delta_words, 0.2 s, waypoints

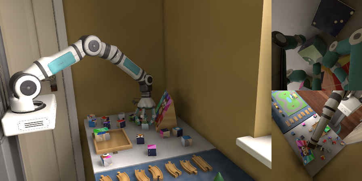R 33 593 1409, -2 97 -22, 100 0 -7, 44, tips 0 -47 147, 26 -8 108, 13 17 147, -13 18 147, -25 -8 108. Base. Camera 631, -2 27 96, 100 6 0

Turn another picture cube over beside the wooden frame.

R right 0 cw 1 close 9t500515500i500500500m500500500r500500500l500500500 B500500500
